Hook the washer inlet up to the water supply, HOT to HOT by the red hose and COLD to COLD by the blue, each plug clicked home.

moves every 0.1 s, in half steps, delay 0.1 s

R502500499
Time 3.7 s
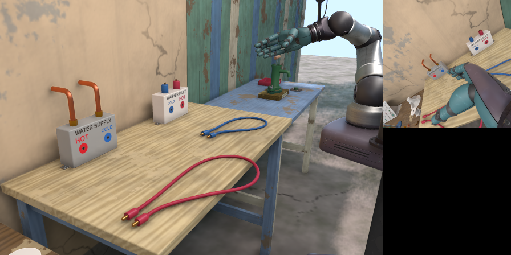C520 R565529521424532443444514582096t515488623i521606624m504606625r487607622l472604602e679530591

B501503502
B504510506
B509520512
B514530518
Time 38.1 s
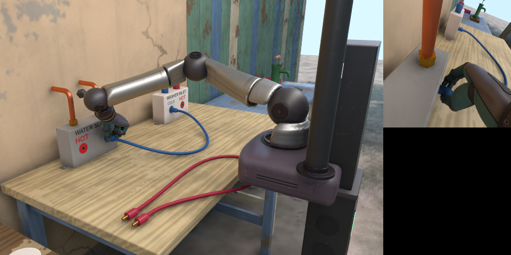C520 R425615537474594523557496582015t513533624i523563625m506564625r490543556l478542551e504547530

R484496509
R481496511t507535482m500481491
R500500500500500500500
R502498499501500502500
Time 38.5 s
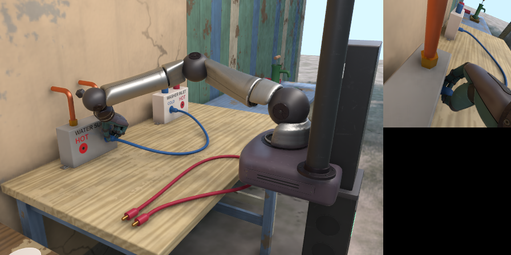C520 R424614537475594522558496582015t509534623i523563625m506564625r490543556l478542551e504548529

hold
hold
R500498500
hold
hold
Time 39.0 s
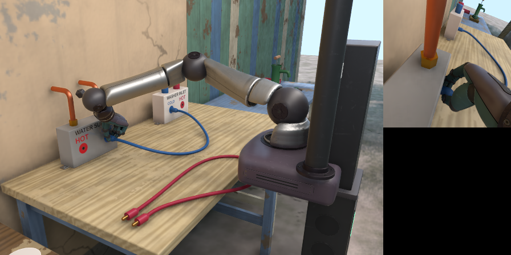C520 R424615537474594523558496581015t511534623i523563625m507564625r490543556l478542551e504547530

R500496500
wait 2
R502496499500498503500t505525490i498487496m498486494
R503498498t501508498i500496499m499496499
R503496498t500499500i500501500m500501500
Rt500497500i500503500m501503500
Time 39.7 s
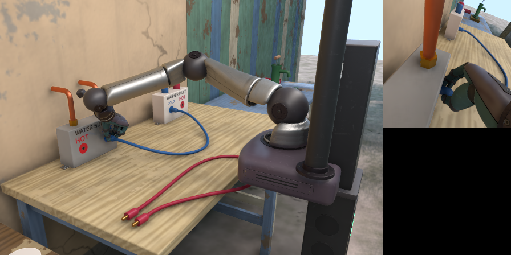C520 R424614537473594523557497582017t511533624i524564625m507566626r490543556l478542551e505546530

R503494498t500494500i500505500m501505500
R503492500t502492500i500506500m500504499r500499502l501498503
Rt503494501r500498506l501498506
Rt503497501i501500500m499499500r500498504l500499504
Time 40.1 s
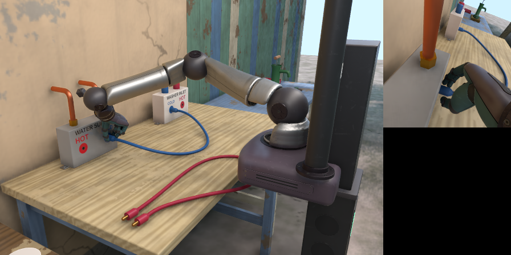C520 R424614537473594522557497582030t512525624i523570625m507570625r490542558l479540554e505546530

R503498500t502500500i500498500m499498500r500498506l500499502
Rt502501500r500499505l500500502
hold
R504496499
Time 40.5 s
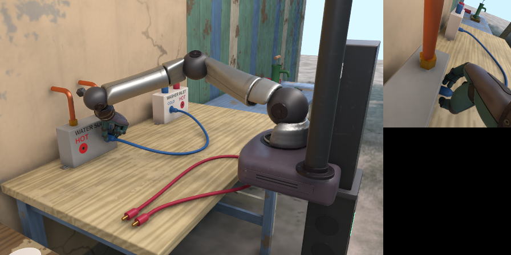C520 R424614537473594522557497582028t515525624i524568625m506569625r490540565l478539557e505546530

R513482494r500500501l500500502
R521466485r500500501
R537444469500496500500e524442500
R550430453500490500500l501500501e533412491
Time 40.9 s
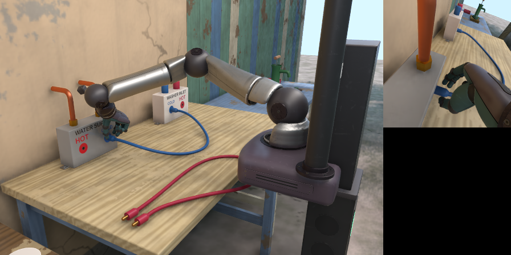C520 R427609534473594522557497582028t515525624i523568625m506569625r490540566l478539559e507542531

R561430430500478500500e545396488
R567442411499468498500e550408491
R564468393499454498500e547432497
R561488386499444498500e540452501
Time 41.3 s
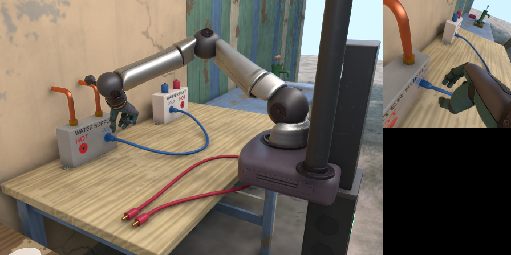C520 R438599520470594517542497591028t515525624i523568625m506569625r490540566l479539559e515525529

R555504380499436498500e530466501
R552512380499434498500e523474501
R550516377500434500500e515480497
R551516378500434500500e507492500
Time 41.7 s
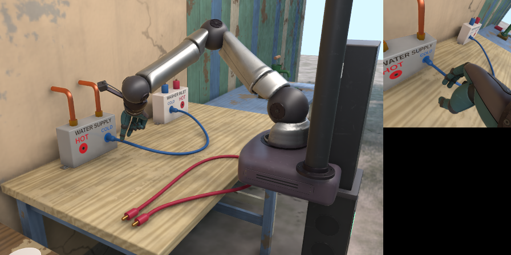C520 R447600499466594505504497600028t515525624i523568625m506569625r490540566l479539559e520520529

R550516377500432500500e501506504
R548516378499432498500e495510503
R548516378499432498500e489508498
R548516378500434500500e484504492
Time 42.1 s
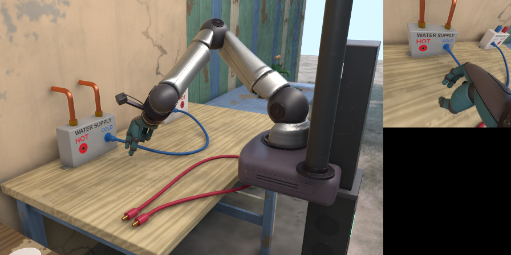C520 R455603477467594491464496593028t515525624i523568625m506569625r490540566l479539559e519521529

R548516378500434500500e478506486
R547516379498434501500e476508483
R542514390498438501500e477510485
R538512402500446500500e475510486
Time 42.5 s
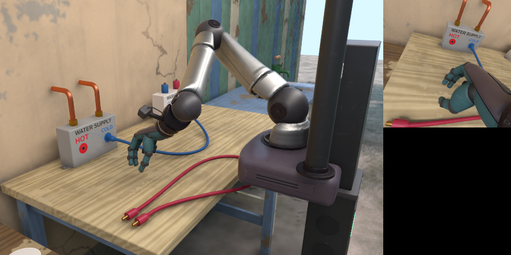C520 R464606456473594479431496573028t515525624i523568625m506569625r490540566l479539559e515522526

R530510425499458498500
R524506447499470498500
R514502471
R508500487498492501500
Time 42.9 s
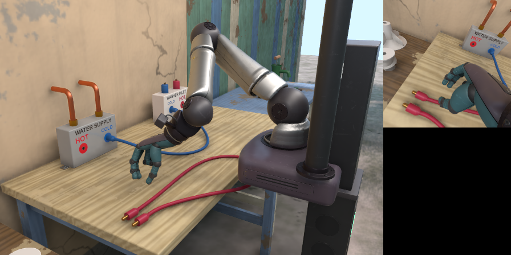C520 R468608445478594474418497557028t515525624i523568625m506569625r490540566l479539559e512523524

hold
hold
hold
R497514492500502500500
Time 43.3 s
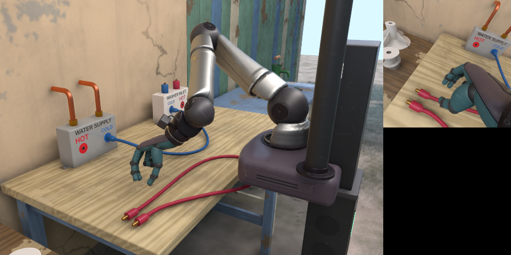C520 R468608444478594473417497556028t515525624i523568625m506569625r490540566l479539559e512523524

R490530483500506500500
R482548471502508499500
R477558465500510500500
R481554467501508502500
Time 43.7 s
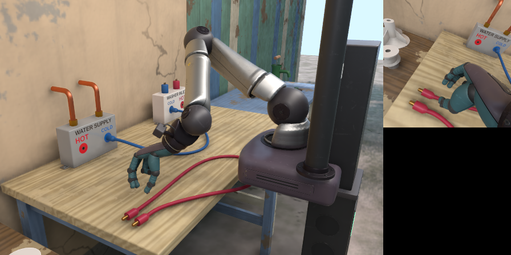C520 R465615440478594474419497559028t515525624i523568625m506569625r490540566l479539559e504528517

R486546473501508502500
R489538481
R491534484
R492532489500502500500e477532485
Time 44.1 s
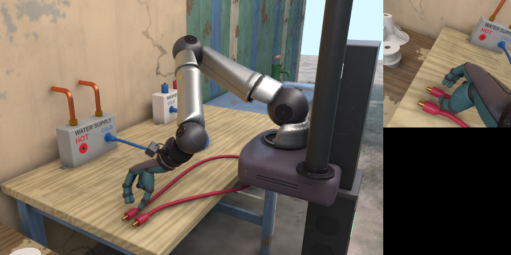C520 R463623436476594476422496562028t515525624i523568625m506569625r490540566l479539559e497533511

R495530489
hold
R500510497
hold
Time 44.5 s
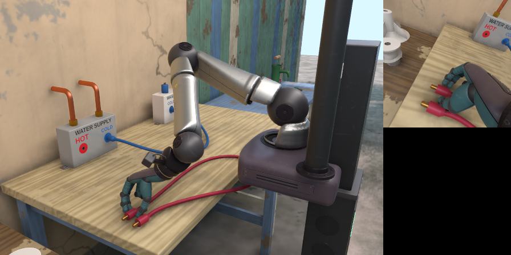C520 R462627435476594476422496562028t515526624i523568625m506569625r490540566l479539559e495537509

hold
hold
Rt500505500i500495500m500495500
hold
Ri500495500m500495500
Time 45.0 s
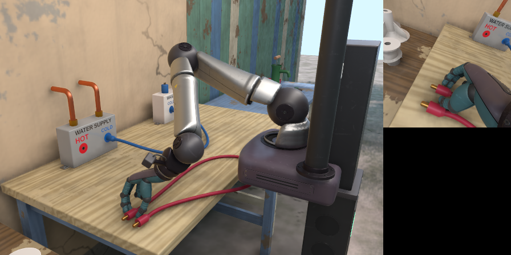C520 R462627435476594476422496562021t515529624i524565625m506565625r490540566l479539559e495537509

Rt500504500i500495500m500495500
Rt500499500i500499500m500495500
Rt501507498i500497499m500497499
Rt502522492i498490496m499491495r500500497l500500498
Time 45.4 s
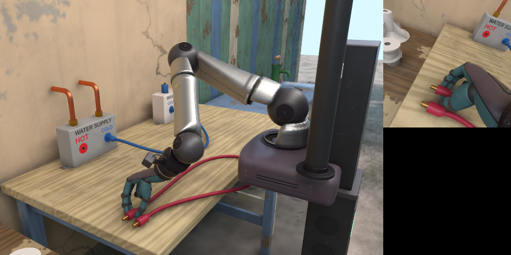C520 R462627435476594476422496562019t515529625i524563626m507562626r490540566l479539559e495537509

Rt504535484i497483493m499486492
Rt504537482i497482492m499483491r500500497l500500497
Rt503529488i498485495m499486494r500500497
Rt503525491i499487496m499488495r500500497l501501498
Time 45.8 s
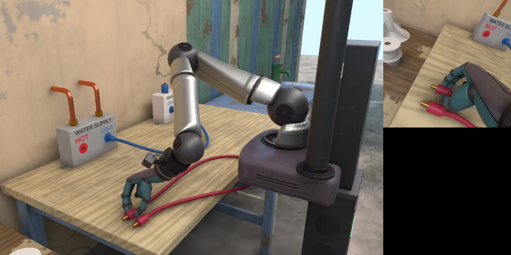C520 R462627435476594476422496562015t515532624i523562625m506562625r490540563l479539557e495537509

Rr500500497l501501498
Ri498486495r500500497l501501498
hold
R503488500r500501497l500500498
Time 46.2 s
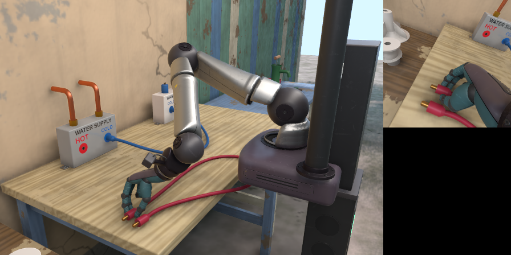C520 R462627435476594476422496562016t515532624i524562625m506562625r490540559l479541554e495537509

R501470502
R500450507500498500500l500500498
R500436514500496500500
R498424526498492501500t502525490r499501499l500501499e551450548
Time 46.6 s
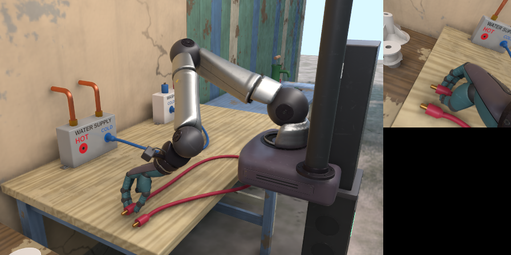C520 R461620436476594476421496562016t515532624i523562625m506562625r491541557l479541552e498532511

R497416537498488501500e568448562
R493404549498484501500e589444577
R491390560498480501500r500501499l500501499e613442587
R490380573498476501500t503529488i498485494m500486493e632448593
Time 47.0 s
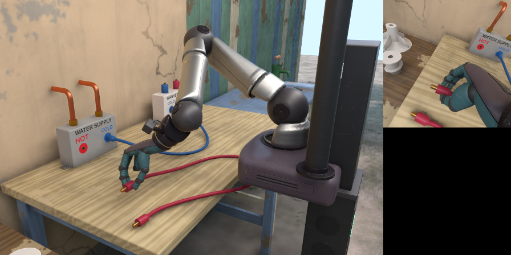C520 R460604443478594473416497555016t515532624i523562625m506563625r490542556l478542551e512523524

R492380582500474500500t504532485i498483493m500484492r500501499e643464595
R494386592500472500500t505535483i497481492m499482491e646486593
R498394602503468500500e641512589
R502404614504466499500i496482493e636532585
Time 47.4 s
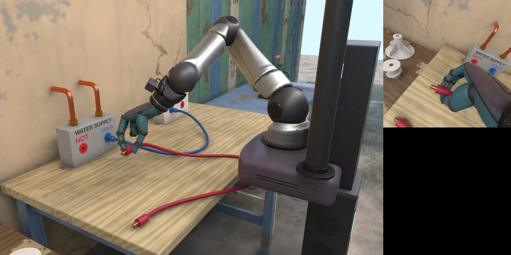C520 R458584458483594469409497541015t515532624i524562625m506562625r490543556l478542551e536519540

R508414622508464497500e623550577
R509426628509462499500e607568569
R512436631510460498500e591578560
R517448635512462499500e579580550
